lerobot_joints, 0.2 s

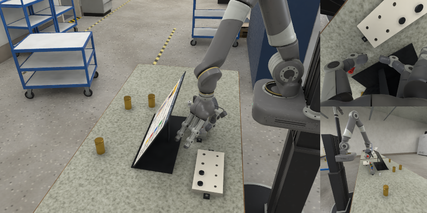R joints -9 17 30 135 -26 36 -11, 350 220 127, 0 -1 -100, 57 82 -1, 28, tips 0 -27 157, 30 125 157, 0 24 160, -30 122 159. Torso joints 857. Base. Camera 232 1167 854, 26 -80 -54, -95 -30 -2
{"j1.pos": -9.3, "j2.pos": 17.2, "j3.pos": 30.2, "j4.pos": 135.5, "j5.pos": -26.4, "j6.pos": 36.2, "j7.pos": -11.4, "grip.pos": 18, "thumb_x.pos": 0.0, "thumb_y.pos": -26.9, "thumb_z.pos": 157.4, "index_x.pos": 30.3, "index_y.pos": 124.6, "index_z.pos": 157.0, "middle_x.pos": 0.0, "middle_y.pos": 24.1, "middle_z.pos": 159.9, "ring_x.pos": -30.3, "ring_y.pos": 122.2, "ring_z.pos": 159.2, "t1.pos": 857.1, "forward.pos": 0.0, "left.pos": 0.0, "turn_left.pos": 0.0}

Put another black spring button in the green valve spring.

{"j1.pos": -18.4, "j2.pos": 22.9, "j3.pos": 27.5, "j4.pos": 131.8, "j5.pos": -30.1, "j6.pos": 34.1, "j7.pos": 0.4, "grip.pos": 19, "thumb_x.pos": 0.0, "thumb_y.pos": -27.4, "thumb_z.pos": 157.5, "index_x.pos": 30.3, "index_y.pos": 124.2, "index_z.pos": 157.3, "middle_x.pos": 0.0, "middle_y.pos": 23.4, "middle_z.pos": 159.8, "ring_x.pos": -30.3, "ring_y.pos": 125.6, "ring_z.pos": 155.9, "t1.pos": 857.1, "forward.pos": 0.0, "left.pos": 0.0, "turn_left.pos": 0.0}
